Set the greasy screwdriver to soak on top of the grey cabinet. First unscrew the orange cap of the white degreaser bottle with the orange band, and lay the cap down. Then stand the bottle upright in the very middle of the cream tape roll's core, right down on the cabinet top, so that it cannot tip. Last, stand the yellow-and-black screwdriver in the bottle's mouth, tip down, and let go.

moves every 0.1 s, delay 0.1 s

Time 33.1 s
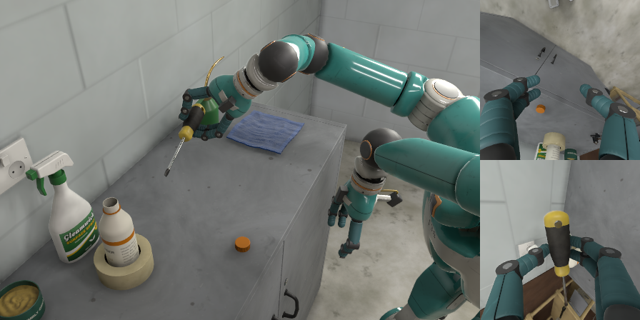C537 R475623446427565521565576493025t500478645i512520646m488519646e541610501 L552669409483598507500507400061t500540646i512462647m488461647e592589341

R486489485515490504500e500491484
R486489485515490504500
R486490485515491504500
R485491486516491504500
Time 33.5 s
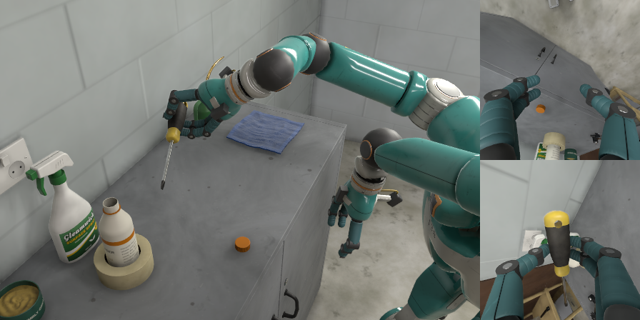C537 R468618439420555523560578520025t500478645i512520646m488519646e541607493 L552669409483598507500507400061t500540646i512462647m488461647e593588342

R485491486516491504500
R486491486516492504500
R486492486517493504500
R485492486517493504500
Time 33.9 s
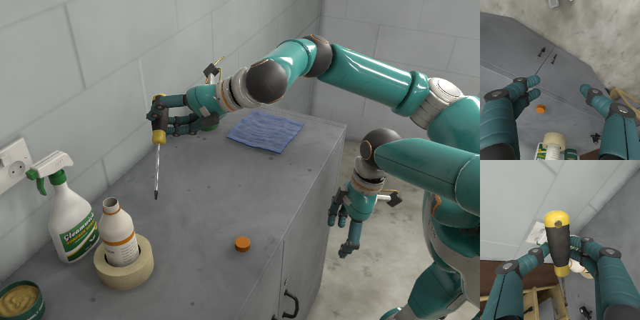C537 R461614433414545525552572546025t500478645i512520646m488519646e541605485 L552669409483598507500507400061t500540646i512462647m488461647e592589342

R485493486517493504500
R485493487517494503500
R485493488517495503500
R485494487517495503500
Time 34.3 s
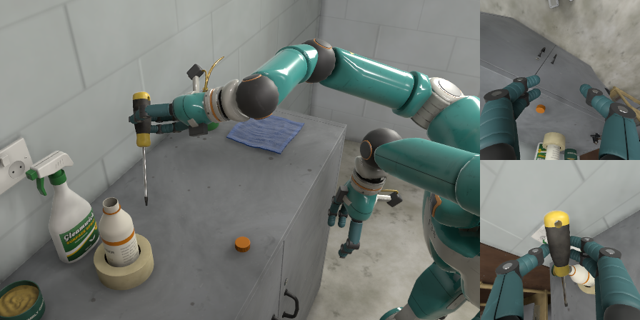C537 R455610427410534527543559569025t500478645i512520646m488519646e541604477 L552669409483598507500507400061t500540646i512462647m488461647e592589342

R485495487517495503500
R485495487517495504500
R485496488518496503500
R484496488518497503500
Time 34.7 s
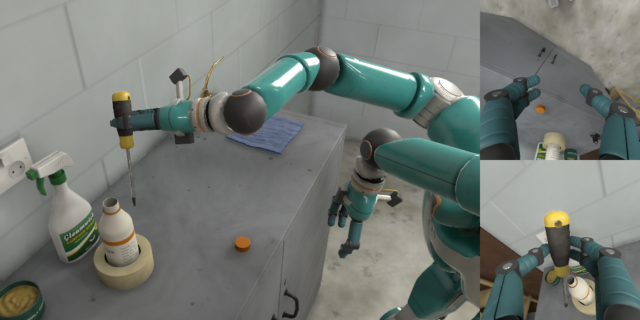C537 R448607422407522528535540585025t500478645i512520646m488519646e542605468 L552669409483598507500507400061t500540646i512462647m488461647e592589342

R484496488518497503500
R485497489517497503500
R487498490516498503500e506505476
R489499492513499502500e507505477
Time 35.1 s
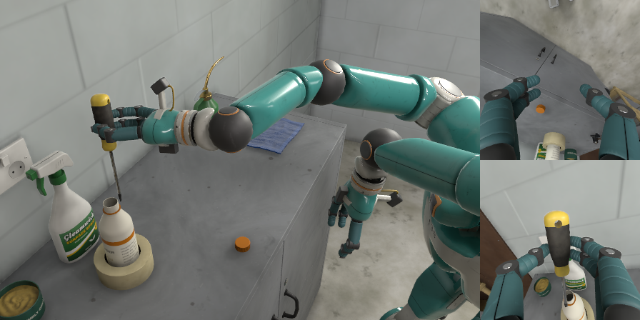C537 R441605416405510529530517594025t500478645i512520646m488519646e543608457 L552669409483598507500507400061t500540646i512462647m488461647e592589342

R493498494508499502500
R496499497505500501500
hold
R500500500
